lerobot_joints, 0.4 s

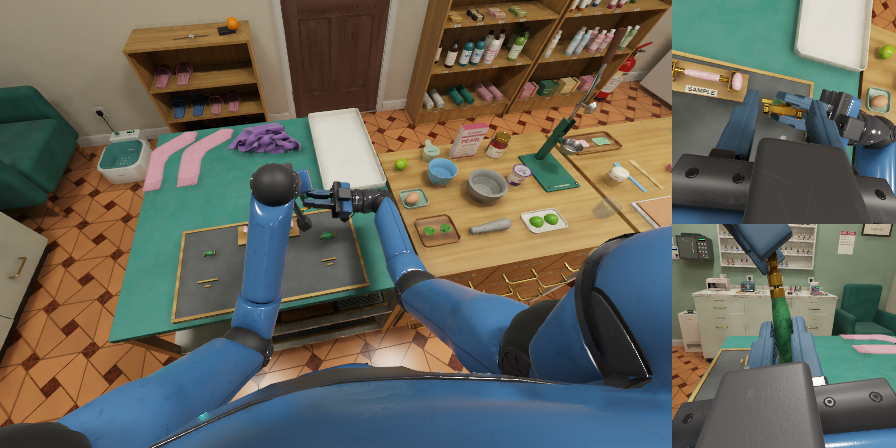R joints 5 23 59 103 -91 -110, 586 -39 244, 9 97 23, 97 -14 21, 18. L joints -29 21 119 -10 -100 26, 571 -16 319, 64 -17 -75, -3 -98 19, 48. Torso joints 726. Base. Camera 100 -16 839, 54 -12 -83, -21 -98 0
{"right_j1.pos": 4.6, "right_j2.pos": 23.5, "right_j3.pos": 58.9, "right_j4.pos": 103.3, "right_j5.pos": -91.3, "right_j6.pos": -110.3, "right_grip.pos": 19, "left_j1.pos": -29.1, "left_j2.pos": 21.5, "left_j3.pos": 118.9, "left_j4.pos": -9.7, "left_j5.pos": -99.7, "left_j6.pos": 25.9, "left_grip.pos": 51, "t1.pos": 725.9, "forward.pos": 0.0, "left.pos": 0.0, "turn_left.pos": 0.0}

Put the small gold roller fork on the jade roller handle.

{"right_j1.pos": 6.3, "right_j2.pos": 30.7, "right_j3.pos": 59.2, "right_j4.pos": 91.2, "right_j5.pos": -97.0, "right_j6.pos": -122.0, "right_grip.pos": 0, "left_j1.pos": -22.0, "left_j2.pos": 22.6, "left_j3.pos": 118.8, "left_j4.pos": 7.9, "left_j5.pos": -101.7, "left_j6.pos": 29.1, "left_grip.pos": 51, "t1.pos": 725.9, "forward.pos": 0.1, "left.pos": -0.1, "turn_left.pos": 0.0}
